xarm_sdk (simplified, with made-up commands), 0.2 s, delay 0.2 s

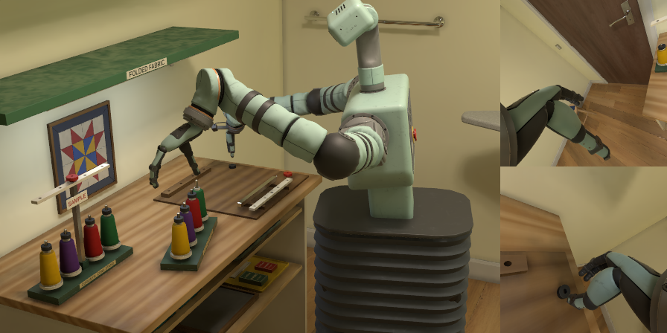R 561 -563 68, 0 0 -100, 32 -95 0, 37, tips 13 15 104, 18 64 105, 3 64 105. L 409 521 394, 0 0 -100, -71 -71 0, 81, tips 13 10 103, 18 -89 104, 3 -90 105. Base. Camera -64 1917 948, 21 -92 -34, -98 -21 -3
right.set_servo_cartesian([560.8, -562.8, 68.1, -179.9, 0.0, 18.9])
right.set_gripper_position(385)
right.move_thumb(12.8, 15.0, 104.5)
right.move_index(17.9, 64.0, 105.0)
right.move_middle(3.3, 64.2, 105.1)
left.set_servo_cartesian([409.2, 521.3, 394.5, -180.0, 0.0, -44.9])
left.set_gripper_position(850)
left.move_thumb(12.7, 10.3, 103.3)
left.move_index(17.8, -89.0, 104.3)
left.move_middle(3.5, -89.5, 105.2)
base.move(0.0, 0.0, 0.0)

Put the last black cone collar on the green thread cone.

right.set_servo_cartesian([560.3, -562.7, 41.3, -179.9, 0.0, 19.0])
right.set_gripper_position(360)
right.move_thumb(12.8, 17.0, 104.5)
right.move_index(17.9, 63.0, 105.0)
right.move_middle(3.3, 62.2, 105.1)
left.set_servo_cartesian([409.3, 521.4, 394.4, -180.0, 0.0, -44.9])
base.move(-0.1, 0.0, 0.0)
